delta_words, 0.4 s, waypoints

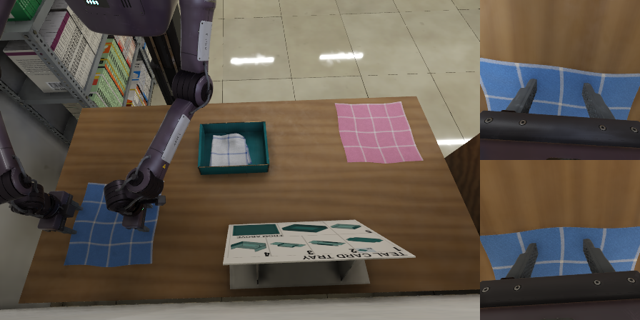R -561 834 227, 0 100 0, -2 0 100, 68. L -324 834 233, 0 100 1, 2 1 -100, 68. Base. Camera 871, -2 88 47, 100 2 0

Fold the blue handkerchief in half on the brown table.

R down 22 near 1 tipaway 0 open 3 L right 1 down 22 near 1 cw 1 open 3 B500500500
